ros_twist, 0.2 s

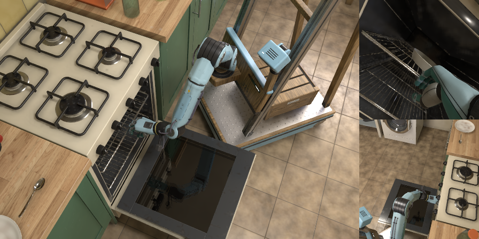R 873 165 524, 36 -30 -88, 68 -56 47, 18, tips 15 30 124, 21 63 125, 4 64 126, -12 64 122, -27 66 109. Camera 983 985 2012, -20 -47 -86, -93 37 1

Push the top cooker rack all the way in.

twist: {linear: {x: 0.015, y: -0.018, z: 0.000}, angular: {x: 0.00, y: 0.00, z: 0.00}}
gripper: {position: 0.019}
thumb: {thumb_x: 0.000, thumb_y: 0.000, thumb_z: 0.000}
index: {index_x: 0.000, index_y: 0.000, index_z: 0.000}
middle: {middle_x: 0.000, middle_y: 0.002, middle_z: -0.005}
ring: {ring_x: 0.000, ring_y: 0.000, ring_z: 0.000}
little: {little_x: 0.000, little_y: 0.000, little_z: 0.000}
